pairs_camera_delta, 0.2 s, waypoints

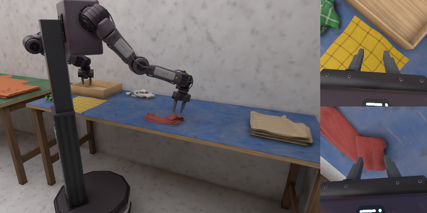R 112 27 1407, -24 94 23, 88 12 46, 47. L -577 -187 1714, -17 68 71, 97 1 23, 43. Base. Camera 576, 0 -94 -35

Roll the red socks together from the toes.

R: position x=-15 y=-7 z=-12 rotation rx=+1.9 ry=+6.1 rz=-3.6 grip=+14 | L: position x=-1 y=+0 z=+0 | base forward=+0 left=+0 turn_left=+0.0
